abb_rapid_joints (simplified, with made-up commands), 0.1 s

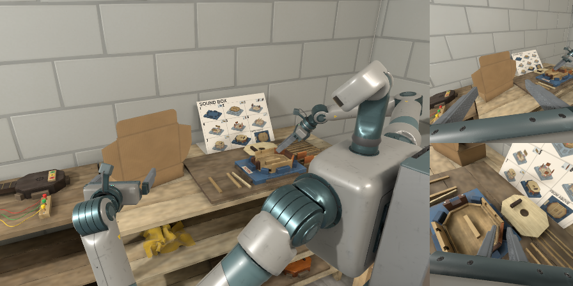R joints 115 75 -124 118 -99 40 16, 620 -369 88, 55 33 -77, 51 -86 0, 28. L joints 13 45 44 124 -82 81 -14, 511 434 289, 77 -61 -17, -62 -79 3, 128. Torso joints 613. Base. Camera -262 704 737, 72 -55 -41, -61 -79 -2
T_ROB_R: MoveAbsJ [115.1,74.7,-123.5,117.8,-99.2,39.7,16.3], v10, fine, tool0;
T_ROB_R: g_MoveTo 27.6;
T_ROB_L: MoveAbsJ [12.9,45.1,43.8,123.6,-82.2,81.3,-14.0], v10, fine, tool0;
T_ROB_L: g_MoveTo 128.0;
Set_torso [612.9];
Set_base [0.0,0.0,0.0];

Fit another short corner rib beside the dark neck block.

T_ROB_R: MoveAbsJ [116.7,75.2,-122.3,117.4,-95.6,41.8,13.1], v80, fine, tool0;
